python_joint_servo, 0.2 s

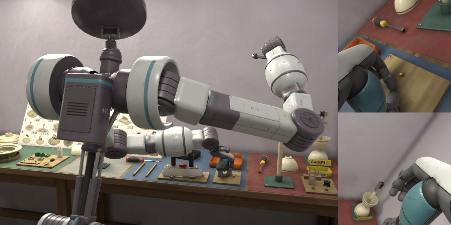R joints 69 62 -18 105 35 -84 40, 763 -561 485, 34 -17 -93, 83 -41 37, 46, tips 22 25 153, 34 91 155, 9 91 154. L joints 68 0 -72 81 17 -74 53, 680 -292 9, 0 1 -100, -94 35 1, 0, tips 24 -45 133, 27 -70 135, 9 -54 87. Torso joints 506. Base. Camera -988 -625 677, 92 35 -20, 36 -93 0
right.servo_j([1.196, 1.076, -0.312, 1.827, 0.602, -1.475, 0.693])
right.gripper.move(0.046)
right.move_thumb(0.022, 0.025, 0.153)
right.move_index(0.034, 0.091, 0.155)
right.move_middle(0.009, 0.091, 0.154)
left.servo_j([1.185, -0.002, -1.265, 1.406, 0.297, -1.288, 0.929])
left.gripper.move(0.000)
left.move_thumb(0.024, -0.045, 0.133)
left.move_index(0.027, -0.070, 0.135)
left.move_middle(0.009, -0.054, 0.087)
torso.move(0.506)
base.move(0.000, 0.000, 0.000)

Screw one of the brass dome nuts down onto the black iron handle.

right.move_index(0.034, 0.091, 0.154)
left.servo_j([1.187, -0.001, -1.263, 1.411, 0.299, -1.294, 0.928])
left.move_thumb(0.024, -0.047, 0.132)
left.move_index(0.027, -0.068, 0.134)
left.move_middle(0.009, -0.055, 0.086)
